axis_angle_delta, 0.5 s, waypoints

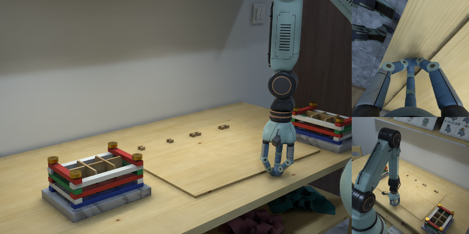R 284 48 15, -2 2 -100, 100 1 -2, 0, tips 0 -6 147, 7 5 147, -6 5 147. Base. Camera -397 1043 514, 71 -64 -28, -67 -75 1

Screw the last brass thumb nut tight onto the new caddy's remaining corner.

position: 0.7 -0.2 0.0; rotation: -0.07 -0.13 -0.99 3.2; thumb: 0.0 0.6 -0.2; index: -0.7 -0.5 -0.3; middle: 0.6 -0.4 -0.4
